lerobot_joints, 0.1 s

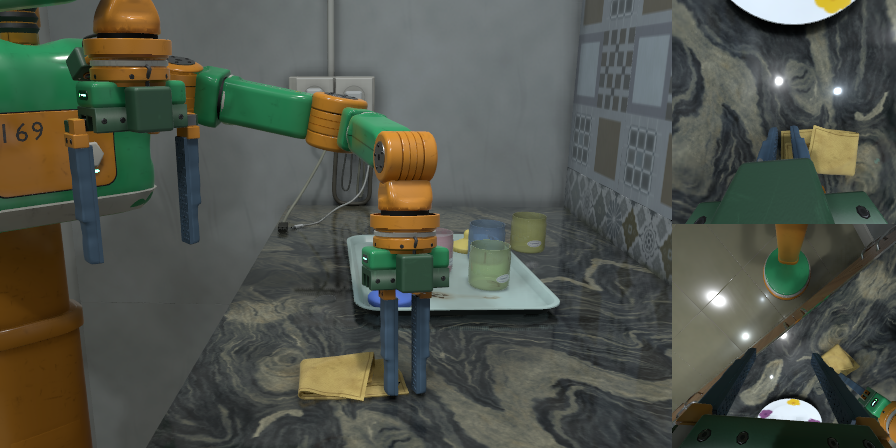R joints 108 7 -83 87 -73 99 -98, 329 7 177, 0 0 -100, 0 100 0, 80. L joints 76 43 -81 72 82 -76 -2, 462 213 14, 14 -12 -98, -51 -86 3, 18. Torso joints 799. Camera 841 -220 327, -72 65 -25, 67 74 0
{"right_j1.pos": 107.8, "right_j2.pos": 7.1, "right_j3.pos": -83.3, "right_j4.pos": 87.0, "right_j5.pos": -72.7, "right_j6.pos": 99.5, "right_j7.pos": -97.7, "right_grip.pos": 100, "left_j1.pos": 75.6, "left_j2.pos": 43.1, "left_j3.pos": -80.7, "left_j4.pos": 72.2, "left_j5.pos": 82.2, "left_j6.pos": -75.9, "left_j7.pos": -2.2, "left_grip.pos": 22, "t1.pos": 799.2}

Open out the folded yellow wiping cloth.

{"right_j1.pos": 107.8, "right_j2.pos": 6.9, "right_j3.pos": -83.4, "right_j4.pos": 86.6, "right_j5.pos": -72.7, "right_j6.pos": 99.5, "right_j7.pos": -97.9, "right_grip.pos": 100, "left_j1.pos": 75.3, "left_j2.pos": 43.3, "left_j3.pos": -80.6, "left_j4.pos": 71.8, "left_j5.pos": 82.4, "left_j6.pos": -75.3, "left_j7.pos": -2.9, "left_grip.pos": 1, "t1.pos": 799.1}
